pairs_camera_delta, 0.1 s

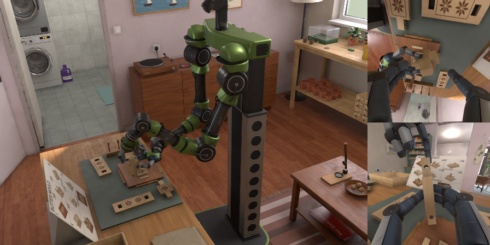R -245 221 1816, -65 31 -69, -75 -42 51, 12, tips 0 -14 144, 12 14 146, -12 15 146. L -261 175 1733, -4 68 73, -88 32 -35, 81, tips 0 47 146, 12 -47 147, -12 -55 147. Base. Camera 1996, -5 -88 -47

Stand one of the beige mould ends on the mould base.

R: position x=+2 y=-3 z=+5 rotation rx=+3.8 ry=+5.8 rz=-7.1 grip=-11 thumb thumb_x=+0 thumb_y=+27 thumb_z=-14 index index_x=+0 index_y=-22 index_z=-10 middle middle_x=+0 middle_y=-22 middle_z=-10 | L: position x=+20 y=+1 z=-6 rotation rx=-2.5 ry=+0.9 rz=-0.4 grip=+17 thumb thumb_x=+0 thumb_y=+10 thumb_z=+0 index index_x=+0 index_y=-10 index_z=+0 middle middle_x=+0 middle_y=-3 middle_z=+0 | base forward=+0 left=+0 turn_left=+0.0
